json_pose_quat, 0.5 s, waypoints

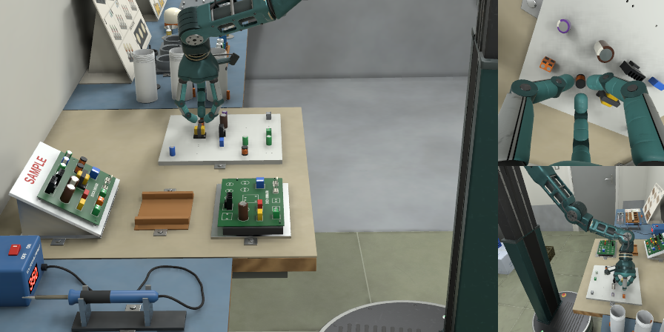R 526 -74 31, 0 0 -100, -15 99 0, 19, tips 0 -19 152, 15 9 151, -15 9 151. Base. Camera 115 1656 749, 15 -89 -43, -99 -16 -2
{"arm": {"position": [0.526, -0.074, 0.031], "rotation": [0.000, -0.074, 0.997, 0.001], "gripper": 0.019, "thumb": [0.000, -0.019, 0.152], "index": [0.015, 0.009, 0.151], "middle": [-0.015, 0.009, 0.151]}, "base": [0.000, 0.000, 0.000]}

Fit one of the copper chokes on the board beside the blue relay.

{"arm": {"position": [0.525, -0.074, 0.021], "rotation": [0.001, -0.074, 0.997, 0.000], "gripper": 0.024, "thumb": [0.000, -0.020, 0.153], "index": [0.018, 0.010, 0.153], "middle": [-0.018, 0.010, 0.153]}}
